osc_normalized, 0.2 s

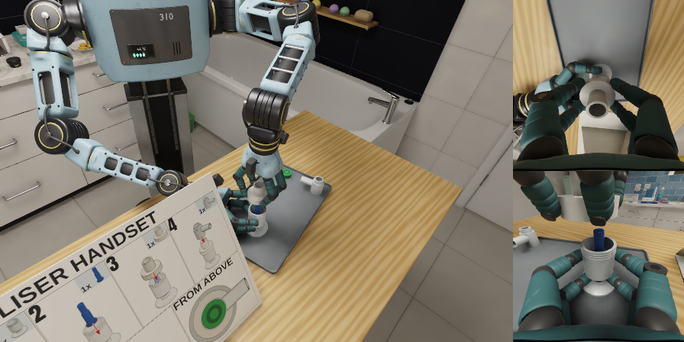R 573 119 37, 63 75 -19, 76 -65 0, 35, tips 19 -25 130, 19 26 131, -19 17 129, -19 -16 129. L 570 126 121, -1 0 -100, 86 52 -1, 32, tips 19 23 131, 19 -26 131, -19 -26 131, -19 24 131. Base. Camera 1023 -103 641, -67 32 -67, 39 92 6

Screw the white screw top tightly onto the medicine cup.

[0.000, 0.000, 0.000, 0.000, 0.000, 0.000, 0.64, 0.000, 0.000, 0.000, 0.000, -0.005, -0.008, 0.000, 0.000, 0.000, 0.000, 0.000, 0.000, 0.014, -0.012, -0.048, 0.003, -0.001, 0.038, 0.68, 0.000, 0.000, 0.000, 0.000, 0.000, 0.000, 0.000, 0.000, 0.000, 0.000, 0.000, 0.000, 0.000, 0.000, 0.000]
